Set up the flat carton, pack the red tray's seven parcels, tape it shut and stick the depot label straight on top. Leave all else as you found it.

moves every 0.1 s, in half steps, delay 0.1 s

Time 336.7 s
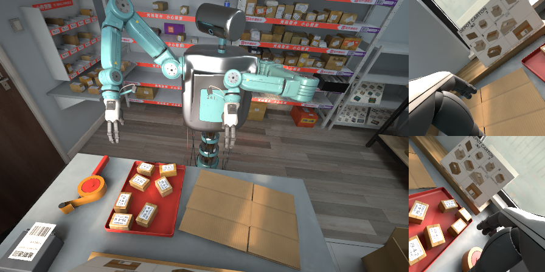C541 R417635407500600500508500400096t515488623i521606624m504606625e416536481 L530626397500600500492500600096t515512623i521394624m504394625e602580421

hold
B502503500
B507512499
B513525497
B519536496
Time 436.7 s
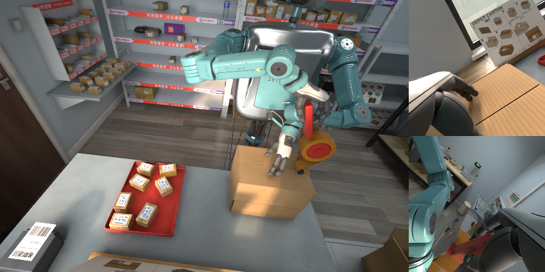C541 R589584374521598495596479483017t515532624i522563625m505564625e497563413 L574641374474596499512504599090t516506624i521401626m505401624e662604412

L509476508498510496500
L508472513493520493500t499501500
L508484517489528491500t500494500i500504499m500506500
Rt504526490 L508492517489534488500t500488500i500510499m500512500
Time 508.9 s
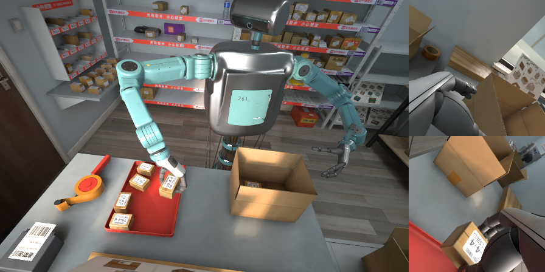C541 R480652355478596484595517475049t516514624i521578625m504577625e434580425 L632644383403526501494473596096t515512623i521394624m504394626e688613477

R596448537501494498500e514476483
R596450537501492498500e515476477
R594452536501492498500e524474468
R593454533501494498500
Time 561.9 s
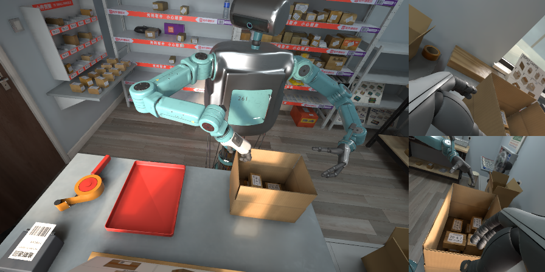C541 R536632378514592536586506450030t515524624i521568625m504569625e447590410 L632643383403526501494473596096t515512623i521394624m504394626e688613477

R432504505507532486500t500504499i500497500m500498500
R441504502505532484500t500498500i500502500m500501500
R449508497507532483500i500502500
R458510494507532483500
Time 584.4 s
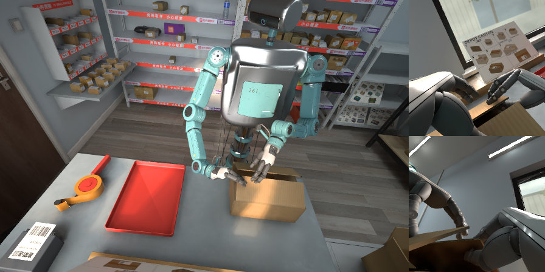C541 R550661365587520456495413450000t516538624i521550626m507551625e496642456 L561655374457588482518528594081t517501624i521406626m504405625e644644443

R499502497500500500500 Lt493496501
hold
Lt493496500
Lt492496500
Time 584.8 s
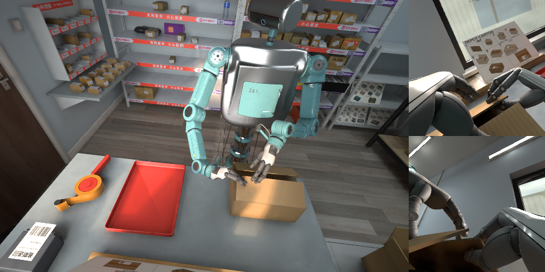C541 R549660364587519455494413451000t516538624i521550626m507551625e496642456 L561655374457588482518528594080t517501625i521406626m504405625e644644443

hold
R501502498500500500500 Lt492497499
hold
R500502500 L502506497498502499500
R500504500 Lt492496500
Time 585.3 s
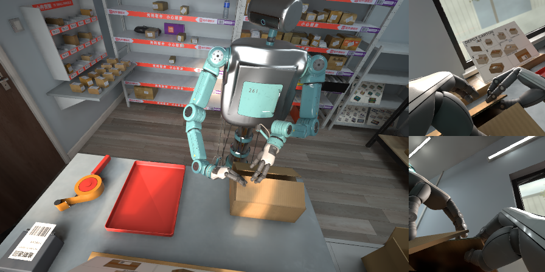C541 R549660364587519455494413451000t516538624i521550626m507550625e496642456 L561655374457588482518528594081t516501624i521406626m504405625e644644443

hold
Rt502513495i499490496m498493496
Rt499500500i500499500m500499500
Rt500499500i500501500m501501500
Rt500499500i500501500m501501500
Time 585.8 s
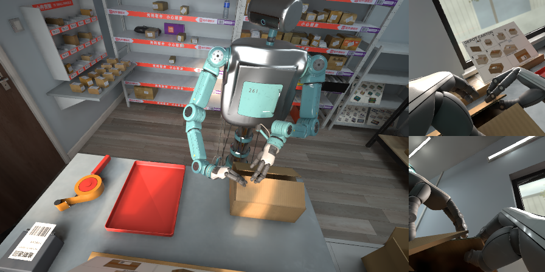C541 R549660364587519455494413452000t516536625i521552626m507552626e496642456 L561655374457588482518528594081t515501624i521406626m504405625e644644443

Rt500498499i500502500m501502499
Rt500498499i500504500m500502499
Rt500492500i500514499m500510500
Rt499490500i500520497m499511500
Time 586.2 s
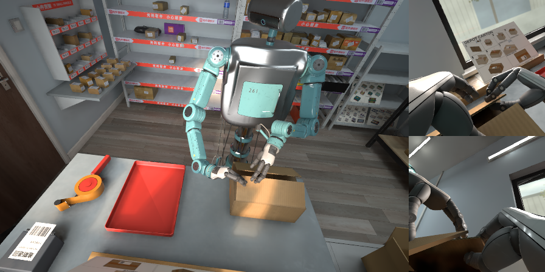C541 R549660364587519455494413451008t516533624i521557627m508556625e496642456 L561655374457588482518528594081t515501624i521406626m504405625e644644443

Rt499493500i500518495m497511500
Rt499497500i500514496m497507499
Rm498504499
Ri500498502m497501500 Lt493495499
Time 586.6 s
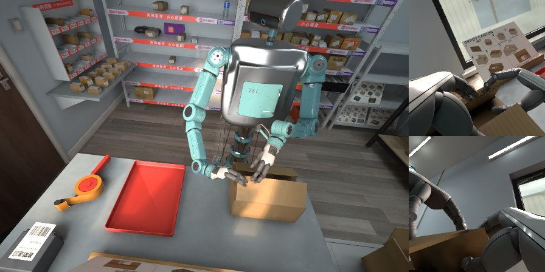C541 R549660364587519455494413451032t515526624i521576622m505570625e496642456 L561655374457588482518528594081t514501624i521406626m504405625e644644443

Ri500492503m498500500 Lm500501500
Ri500491503m498498500 Lt494495500
Ri500493501m500497500 L504508498m500502500
Ri501493500m501497500
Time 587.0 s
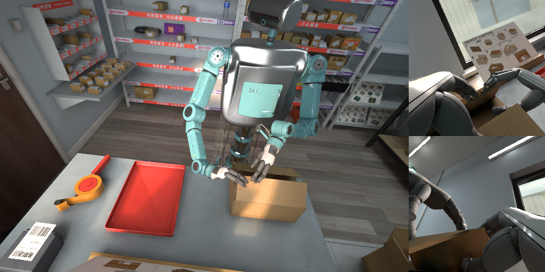C541 R549660364587519455494413451029t515526624i521571626m503569625e496642456 L561655374457588482518528594081t514501624i521406626m504405625e644644443

Ri501493499 Lt495495500
Ri500493499m501499500 Lt496495500
R489502505506500502500
R468498515512500503500i499494499
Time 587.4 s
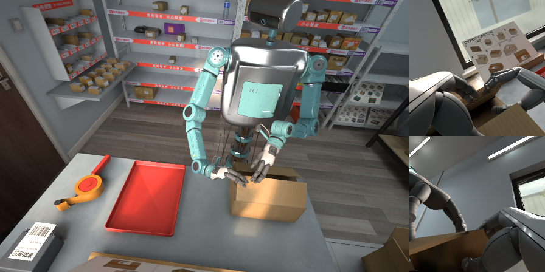C541 R549660364587519455494413451026t515526624i521568626m504567625e496642456 L561655374457588482518528594080t514500624i521406626m504406625e644644443

R450494522513500502500 L502508497499500497500
R444486523512500501500 L501510496502500497500m500499500
R445480521510500499500i500494498 L502514494507500497500
R446480520508500498500 L503522492511500495500t496496500
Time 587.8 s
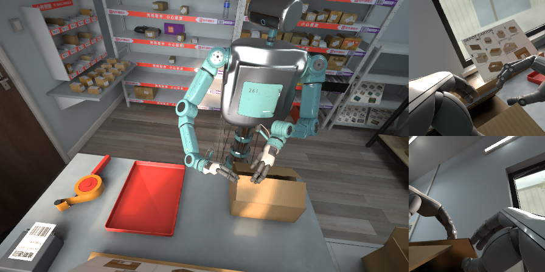C541 R538658369587525457495419442024t515526624i521564625m504567625e483639464 L561656373458589485518525595080t514500624i521406626m504405625e644644442

R450480517508500498500i500501500 L501532491517500492500
R454480515508500498500i500504501 L501542488525500490500m500502501
R455480513508500498500 L501548488529500488500t496498501m500503501
R457480515508500498500i500503500 L499550490530500487500
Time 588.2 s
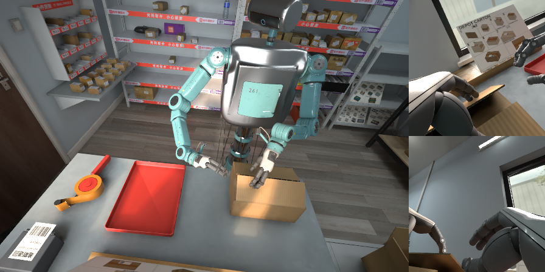C541 R529654373587527459494422438024t515526624i521565625m504567625e476636469 L561660372461592497519511598080t514499624i521406625m505402625e641642439

R466484511 L502546494527500489500t497499500m499506501
R483494503i500501500 L503534499
R497500498 L503524502m498503501
Lt498500500
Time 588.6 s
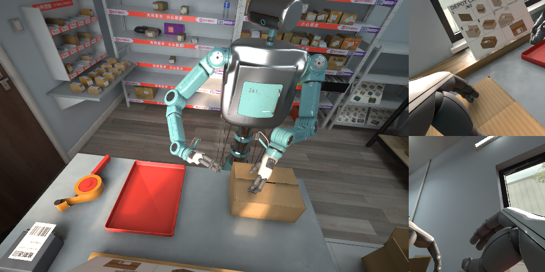C541 R523651375587527459494424436025t515527624i521567625m504567625e470632472 L560665371466594509519498598078t514499625i521406625m506406625e637638435

Lt498500500m497502501
Lt498501500
hold
R494498498502500508500 L505510503t499508499i500495500m497495501
R482496498502500523500 L505494503t499512498i500492500m497491501
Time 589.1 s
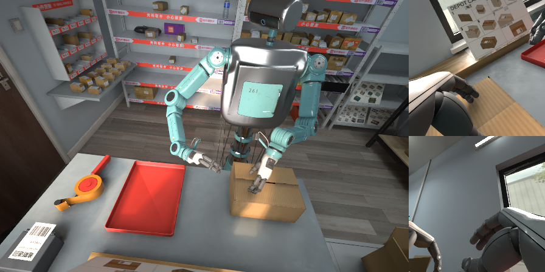C541 R523651375587528460494424436025t515527624i521567625m504567625e470632472 L560665371466594509519498598078t514499625i521405625m505406625e637638435

R474494495502500533500t500494500i500506500m500506500 L506478502t499513498m497490501
R474494495502498537500t500490500i500510500m500510500 L509470501501498498500t499509498m497490500
R474494495502498537500 L513468502499498497500t499504498e514488486
R473492497502500537500 L521462502498496496500t499500499e524480478
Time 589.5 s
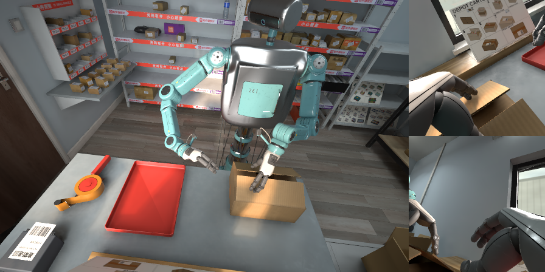C541 R518651374578548461513425435039t515520624i521574625m504574625e464625472 L561659371467594509518497598096t515514622i521397625m502394626e637637434

R473492497502500537500i500502500m500502500 L525456502496494495500t499498500m500501500e527478477
R474494495502500537500 L526456500496494495500t500496501m502503500
R474496495503500535500 L526456500496494495500t501496502m503504500
R476494496503500535500 L526456500494494494500
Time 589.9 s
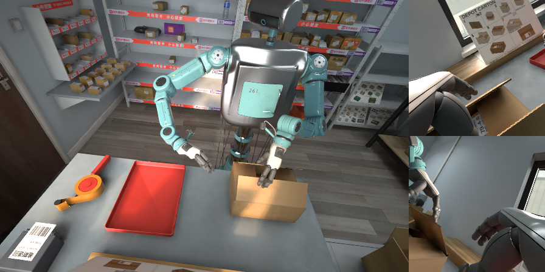C541 R512650373562568461533432434045t515517624i521577625m504577625e457614471 L567650371470595505514500599096t514511622i521398625m502395626e642633430

R475494498502500537500 L525456502494494494500e514484486
R475494498502498537500 L526456500496494495500e523474479
R481496497503500528500 L522466500498496496500t501499501e523476479
R491498496502500516500 L510486499498498499500e512488489
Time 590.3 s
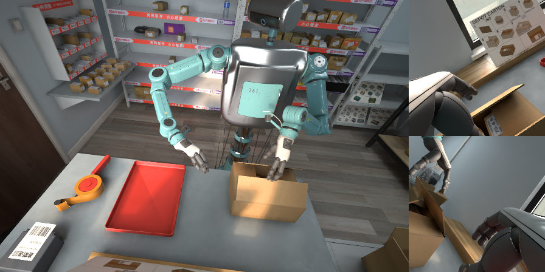C541 R506649372542582462549444433046t515517624i521577625m504577625e453603470 L572640371473596500510503599096t515510624i521398625m504397626e645629427

hold
hold
hold
hold
R502500501 L500500500
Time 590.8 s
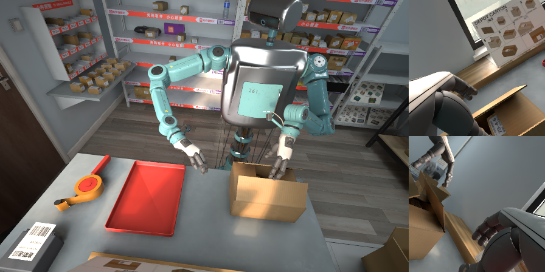C541 R505650372539584463551447433046t515517624i521577625m504577625e452600469 L573640371474596499509504600096t515509624i521398625m504397626e647628425

hold
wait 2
B500498500
B501491498
R499500502 B502481496
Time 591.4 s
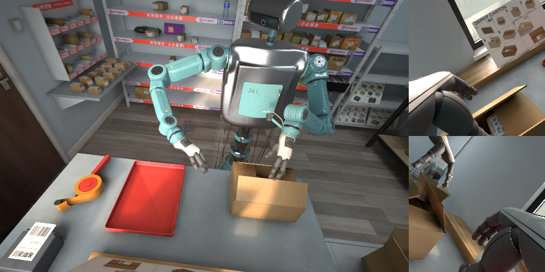C541 R504649372538584463551447433046t515517624i521577625m504577625e451600469 L572640371473596499509504599096t515509624i521398625m504397626e645628425

B503471495
B505462493
B505454492
B506448490
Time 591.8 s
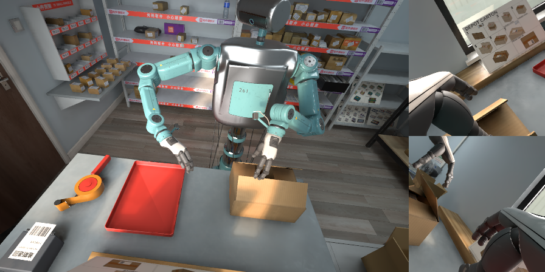C541 R488649373538584462550447432046t515517624i521577625m504577625e440600471 L556640371473596499511504599096t515509624i521398625m504397626e633628424

B506442489
B507438489
B507435489
B507434488
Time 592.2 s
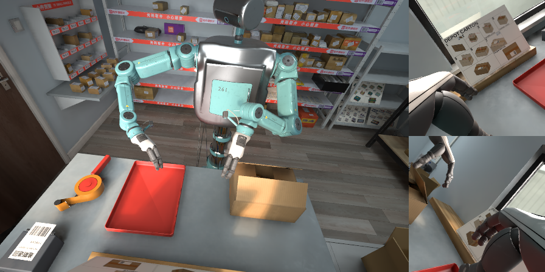C541 R453649376536584461547447430046t515517624i521577625m504577625e406600476 L521640371473596501515504599096t515509624i521398625m504397626e597628421

B507435487
B507437488
B506440489
B506445490
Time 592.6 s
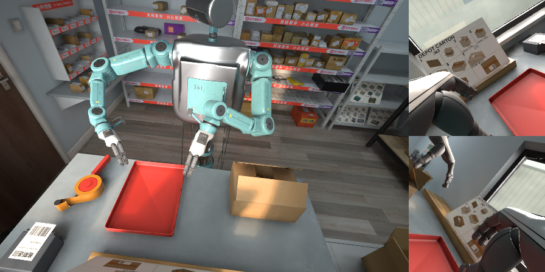C541 R419650380535584459545447428046t515517624i521577625m504577625e376600482 L487640372474596502519503598096t515509624i521398625m504397626e566628419

B505451491
B504458492
B504466494
B503475495
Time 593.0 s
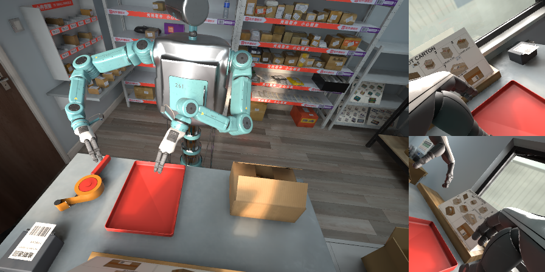C541 R397650384534584458543447427046t515517624i521577625m504577625e356600486 L464640374474596502521504598096t515509624i521398625m504397626e544628419

B502485497
R503498499500500500500 B501494499
hold
hold
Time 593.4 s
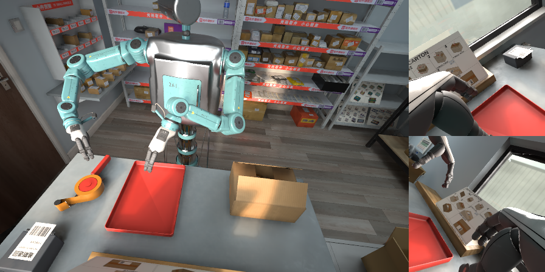C541 R392649384534584458542447427046t515517624i521577625m504577625e352600487 L460640375474596502521504598096t515509624i521398625m504397626e540628419

hold
hold
R495516516499490512500
R491532528498480525500
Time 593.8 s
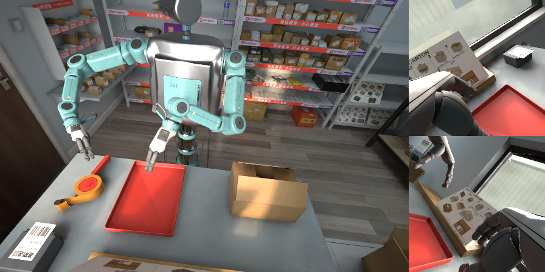C541 R392650385534584458544447427046t515517624i521577625m504577625e352600487 L460640375474596502521504598096t515509624i521398625m504397626e540628419

R490538534496476528500
R487538534496474528500
R487540534497474529500
R488540536497476529500
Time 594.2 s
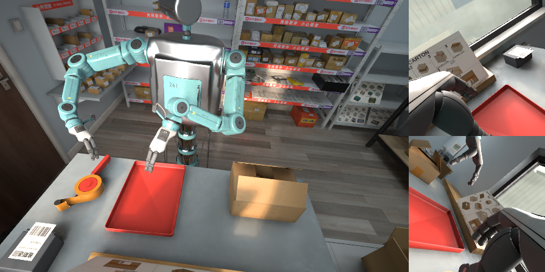C541 R389659393521590461569458441046t515517624i521577625m504577625e352599489 L460640375474596502521504598096t515509624i521398625m504397626e540628419

R490538537497476529500
R490538537498476528500
R490538534498476528500
R488540536497476529500
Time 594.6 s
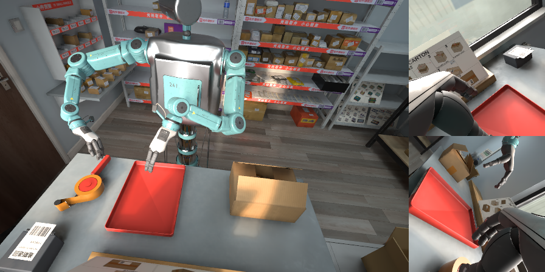C541 R387666400510592462584471453046t515517624i521577625m504577625e352599491 L460640375474596502521504598096t515509624i521398625m504397626e540628419

R488540536497474529500
R488540536497474529500
R488540536497476529500
R491536532498478528500
